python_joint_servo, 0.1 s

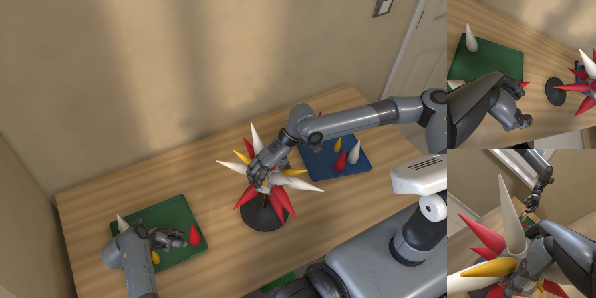R joints 79 58 -75 116 103 -49 -21, 488 16 250, 0 0 -100, 0 100 0, 96, tips 15 -18 120, 28 100 125, 6 106 125, -18 105 122. L joints -5 75 0 102 114 -72 41, 454 348 184, -35 -83 -42, -76 -1 66, 44, tips 17 -17 123, 26 -77 125, 6 -77 124, -13 -40 66. Torso joints 738. Base. Camera -67 445 1253, 56 -27 -78, -47 -88 -3
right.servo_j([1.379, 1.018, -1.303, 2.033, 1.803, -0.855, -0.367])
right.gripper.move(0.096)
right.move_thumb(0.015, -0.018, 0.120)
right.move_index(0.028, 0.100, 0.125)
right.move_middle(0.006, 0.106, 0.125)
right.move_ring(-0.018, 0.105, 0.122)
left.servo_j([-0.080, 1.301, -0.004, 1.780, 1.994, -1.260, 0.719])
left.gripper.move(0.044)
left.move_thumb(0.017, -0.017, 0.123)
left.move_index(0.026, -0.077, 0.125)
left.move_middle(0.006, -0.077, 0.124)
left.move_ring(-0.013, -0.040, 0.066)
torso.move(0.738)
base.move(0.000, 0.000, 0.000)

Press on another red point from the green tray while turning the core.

right.servo_j([1.373, 1.033, -1.300, 2.044, 1.798, -0.840, -0.353])
right.move_thumb(0.012, -0.018, 0.118)
right.move_index(0.028, 0.101, 0.125)
right.move_middle(0.006, 0.107, 0.124)
right.move_ring(-0.018, 0.108, 0.120)
left.servo_j([-0.068, 1.332, 0.029, 1.765, 1.903, -1.255, 0.534])
left.gripper.move(0.043)
left.move_index(0.027, -0.077, 0.125)
left.move_ring(-0.013, -0.041, 0.067)
